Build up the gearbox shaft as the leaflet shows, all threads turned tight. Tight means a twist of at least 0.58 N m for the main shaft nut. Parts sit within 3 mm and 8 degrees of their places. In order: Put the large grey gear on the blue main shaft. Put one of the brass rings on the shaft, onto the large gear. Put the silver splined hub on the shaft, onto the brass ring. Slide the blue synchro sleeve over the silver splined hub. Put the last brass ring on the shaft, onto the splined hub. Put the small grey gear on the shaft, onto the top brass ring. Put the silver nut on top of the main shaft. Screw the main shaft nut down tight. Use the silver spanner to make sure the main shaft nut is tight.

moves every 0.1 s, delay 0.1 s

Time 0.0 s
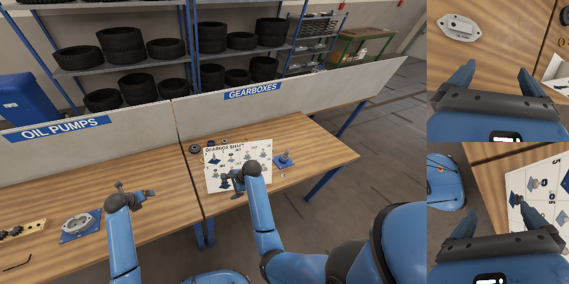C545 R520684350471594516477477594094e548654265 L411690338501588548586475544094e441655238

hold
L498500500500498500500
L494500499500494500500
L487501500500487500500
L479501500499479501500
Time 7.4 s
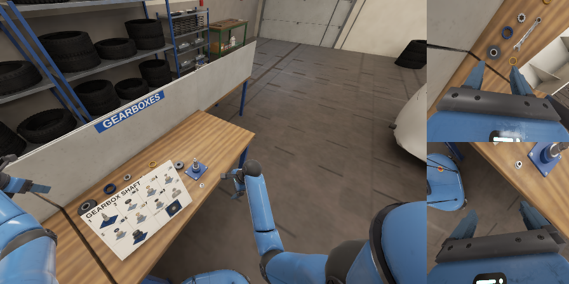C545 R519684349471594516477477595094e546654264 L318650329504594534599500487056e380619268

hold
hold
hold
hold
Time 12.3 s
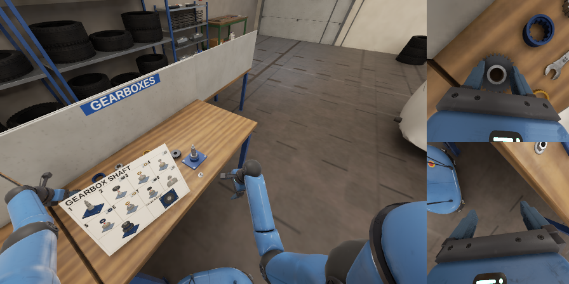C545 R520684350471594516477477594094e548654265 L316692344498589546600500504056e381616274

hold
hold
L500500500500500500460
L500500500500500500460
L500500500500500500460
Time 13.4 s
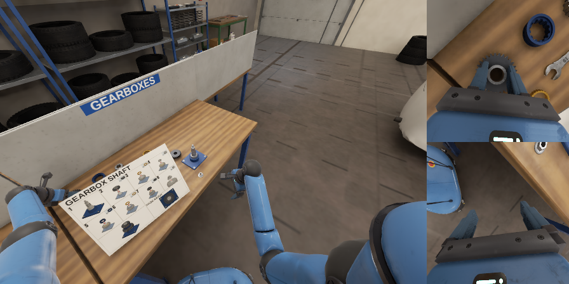C545 R520684350471594516477477594094e548654266 L316692344498589546600500504041e381616275

L500485500
L499468501
L500455500
L500444499
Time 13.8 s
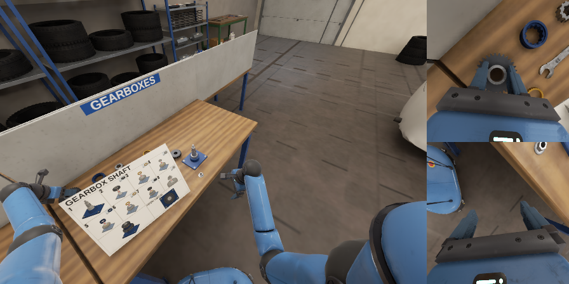C545 R520684349472595516476477594094e549654265 L317684344498589545600500504041e384619273

L501443499
L503450502
L508459506
L519464513500501500500
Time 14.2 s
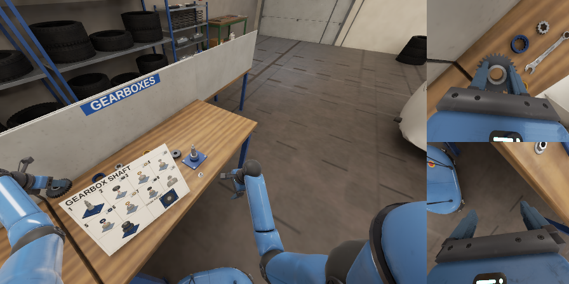C545 R520684350471595516477477594094e548654265 L317665344498589545600500504041e384621273

L530466520500503500500
L539471525501504500500
L542474526501504500500
L544479526500504500500
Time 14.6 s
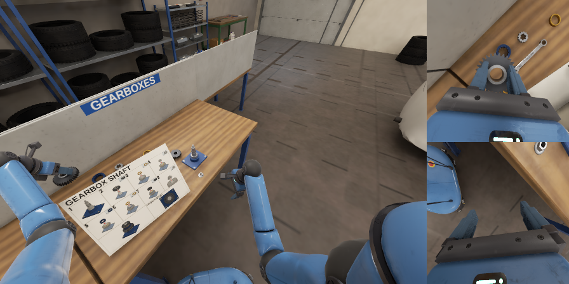C545 R520684350472595516477477594094e548654265 L331651353500589546600500500041e389622277

L544481526500504500500
L545483526501505500500
L545484526501505500500
L546486525500504500500
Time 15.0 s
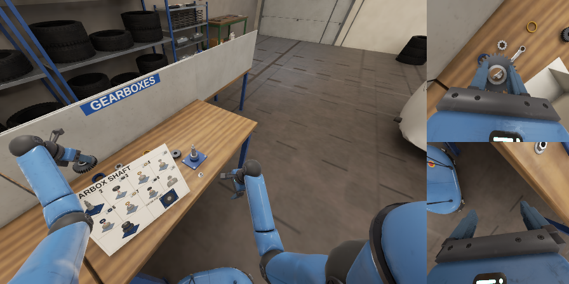C545 R520684350472595516477477594094e548654265 L351644365503589546600500494041e397624283

L547488525500503500500
L547489524500504500500
L547489523500504500500
L547490523501504500500
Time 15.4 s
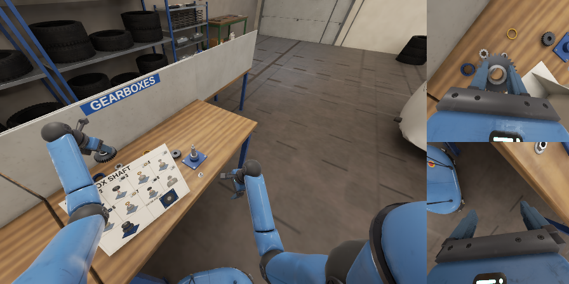C545 R520684349471595516477477594094e548654265 L371640377506589545599500488041e405624290

L547491523501504500500
L548492522500503500500
L548492521500503500500
L549494521500504500500
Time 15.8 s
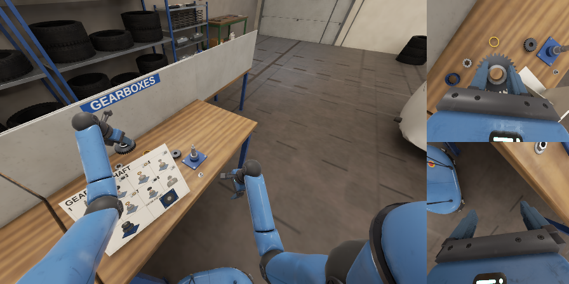C545 R520684350471595516477477594094e548654265 L392638388508589545599500483041e415623296

L549494520501504500500
L549495519501503500500
L549497518500503500500
L550498517500503500500
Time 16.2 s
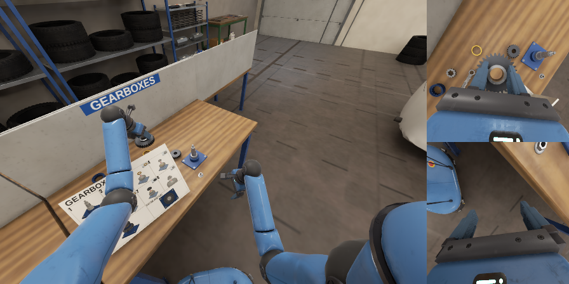C545 R520684349471595516477477594094e548654265 L414637397510589544597500478041e425621301

L550499516501503500500
L550500515501504500500
L550502514500504500500
L550504513500504500500
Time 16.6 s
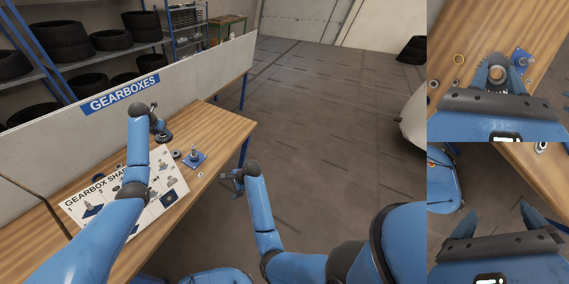C545 R520684349471595516477477594094e548654265 L436639405512589544596500472041e435619305

L550507511500504500500
L550511508500503500500
L547515505501503500500
L540521502501503500500
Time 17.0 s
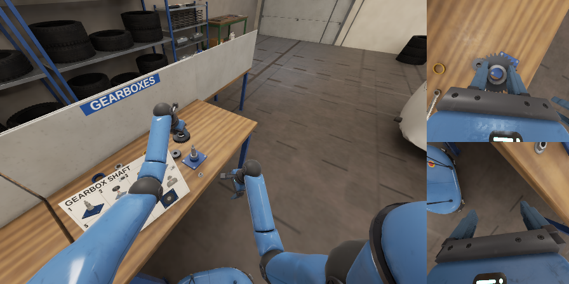C545 R520684349471595516477477594094e548654265 L458644410514589543595500467041e446615308

L530525499500502500500
L516521498
L504513498
L499504498
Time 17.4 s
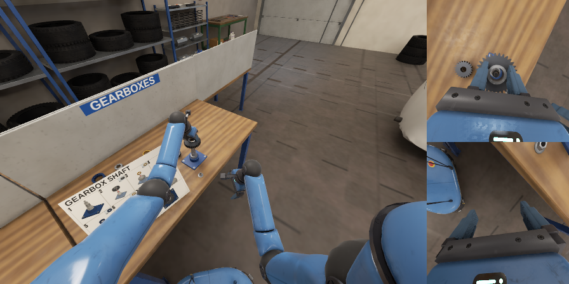C545 R520684349471595516477477594094e548654265 L469655411515589543594501465041e452616307

L499499498
hold
hold
hold
hold
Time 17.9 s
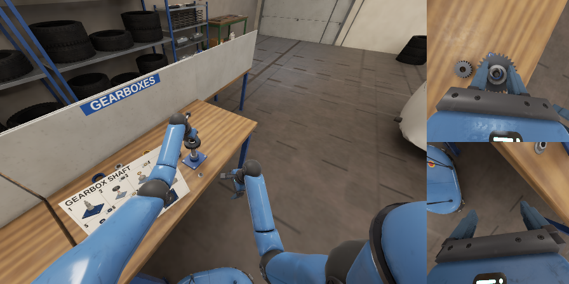C545 R520684349471595516477477594094e548654265 L469657411515589543594501465041e452617307

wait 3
L500495498
L500495497
hold
hold
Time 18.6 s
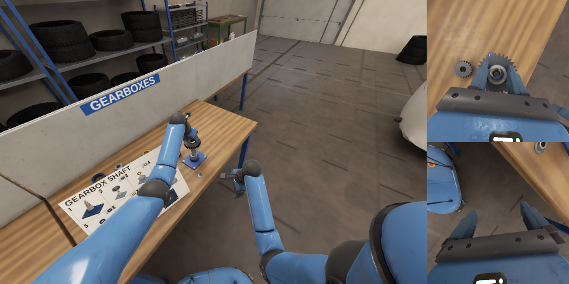C545 R520684349471595516477477594094e548654265 L469656411516589543594501465041e452617306

hold
L500497498
L500497497
L500497496
L501498496
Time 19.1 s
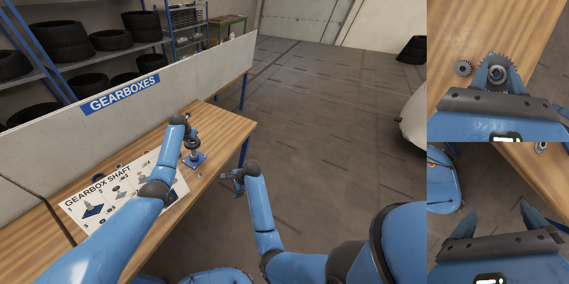C545 R520684349471595516477477594094e548654265 L469656410515589543594501465041e452617306

L501503497
L500509498
L500514498
L500517499500500500500
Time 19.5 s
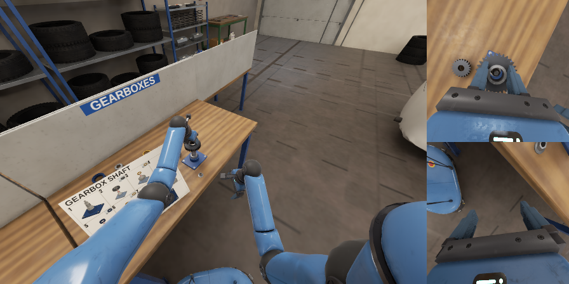C545 R520684350471595516477477594094e548654265 L470660409515589543594501465041e452619305

L500516498
L500511498
L500504498
hold
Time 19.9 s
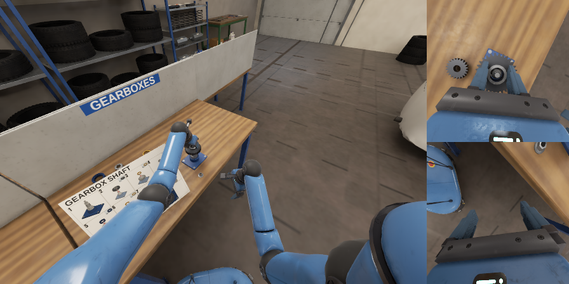C545 R520684349471595516477477594094e548654265 L470668409516589543594500465041e452620304

hold
hold
L500497499
hold
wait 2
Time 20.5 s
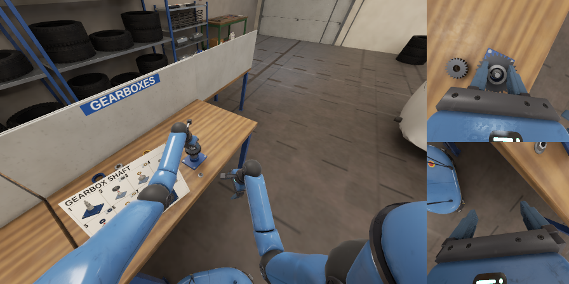C545 R520684349471595516477477594094e548654265 L470668409515589543594500465041e452620304

L500496499
L500497500
L500498500
L500500499
L500502499
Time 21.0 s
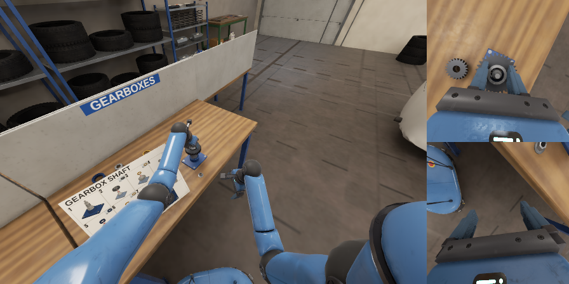C545 R520684349471595516477477594094e548654265 L470668410515589543594501465041e452619305

L500503498
L500502499
L500502499
L500502499
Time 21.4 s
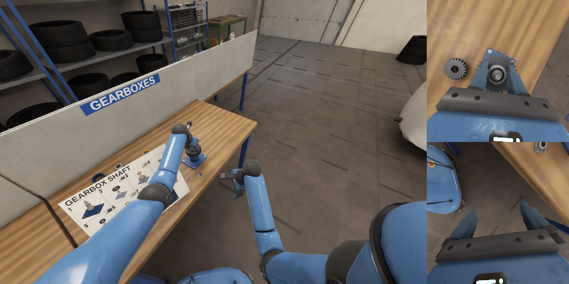C545 R520684349471595516477477594094e548654265 L470671410516589543594500465041e452619305

L500502498
L500502498
L500502499
L500502499
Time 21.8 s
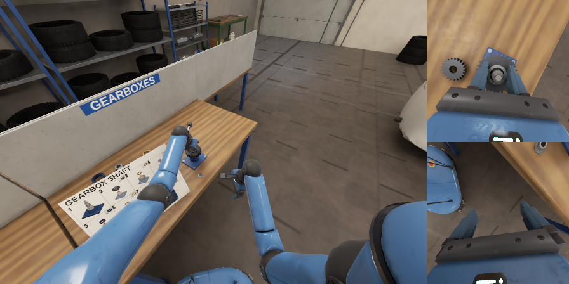C545 R520684349471595516477477594094e548654265 L470674409515589543594500465041e452619305

L500502499
L500502499
L500502499
L500502498
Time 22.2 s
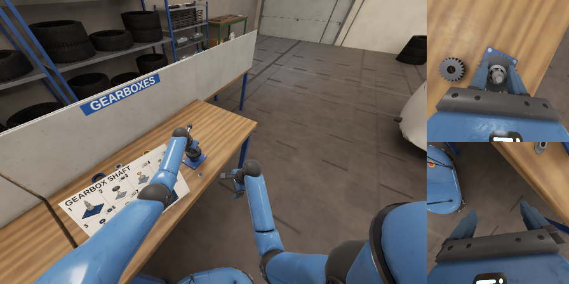C545 R520684349471595516477477594094e548654265 L470676410515589543594500465041e452619305

L500502498
L500502499
L500502499
L500501499
